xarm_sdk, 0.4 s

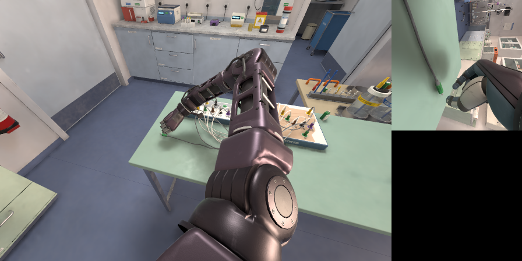R 454 -363 893, 67 17 -72, -24 97 1, 7, tips 13 25 104, 13 53 105, 5 36 62, -8 34 56, -18 33 50. Base. Head -56 48. Camera 94 -70 1373, 37 -56 -74, -83 -55 0
arm.set_servo_cartesian([454.0, -363.4, 892.9, 179.5, 44.0, -166.4])
arm.set_gripper_position(78)
arm.move_thumb(12.6, 24.8, 104.0)
arm.move_index(13.0, 53.4, 105.2)
arm.move_middle(5.1, 36.2, 62.5)
arm.move_ring(-8.0, 33.7, 55.8)
arm.move_little(-18.0, 32.7, 50.0)
base.move(0.0, 0.0, 0.0)
head.move(-56.5, 47.6)

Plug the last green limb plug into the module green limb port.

arm.set_servo_cartesian([453.3, -356.6, 884.9, 179.7, 44.9, -164.5])
arm.set_gripper_position(77)
arm.move_thumb(12.7, 24.5, 104.2)
arm.move_index(12.9, 53.2, 105.2)
arm.move_middle(4.7, 36.4, 62.0)
arm.move_ring(-8.0, 33.7, 55.9)
arm.move_little(-17.9, 32.7, 50.1)
